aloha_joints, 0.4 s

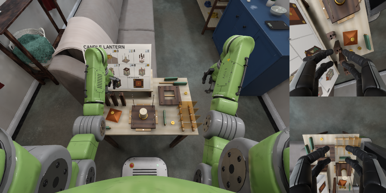R joints 20 -9 88 34 119 149 -82, 494 -349 1106, 0 0 -100, -100 -1 0, 40, tips 19 -28 147, 18 28 147, -18 28 147, -18 -28 147. L joints 2 -2 58 55 123 144 97, 535 211 1024, 0 0 -100, -91 42 0, 22, tips 18 19 147, 18 -19 147, -18 -19 147, -18 19 147. Torso joints 848. Base. Camera 101 -1 1678, 50 0 -87, 0 -100 0
[0.034, -0.028, 1.009, 0.952, 2.151, 2.513, 1.685, 0.17, 0.018, 0.019, 0.147, 0.018, -0.019, 0.147, -0.018, -0.019, 0.147, -0.018, 0.019, 0.147, 0.349, -0.165, 1.544, 0.598, 2.068, 2.609, -1.433, 0.32, 0.019, -0.028, 0.147, 0.018, 0.028, 0.147, -0.018, 0.028, 0.147, -0.018, -0.028, 0.147, 0.848, 0.000, 0.000, 0.000]

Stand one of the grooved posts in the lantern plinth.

[0.027, -0.024, 0.967, 0.967, 2.185, 2.463, 1.679, 0.17, 0.018, 0.019, 0.147, 0.018, -0.019, 0.147, -0.018, -0.019, 0.147, -0.018, 0.019, 0.147, 0.349, -0.165, 1.545, 0.598, 2.069, 2.609, -1.433, 0.32, 0.019, -0.028, 0.147, 0.018, 0.028, 0.147, -0.018, 0.028, 0.147, -0.018, -0.028, 0.147, 0.848, 0.000, 0.000, 0.000]
